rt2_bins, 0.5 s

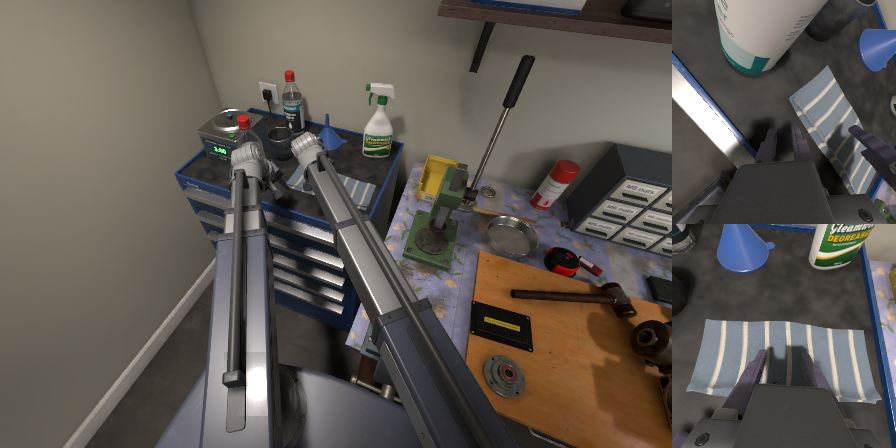R 716 343 100, 53 -1 -85, -2 -100 0, 48. L 606 457 94, 50 1 -87, 76 -48 43, 20. Camera 31 31 758, 59 24 -77, 38 -92 0

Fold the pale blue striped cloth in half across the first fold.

0 131 128 109 129 180 129 101 128 128 128 128 128 128 191
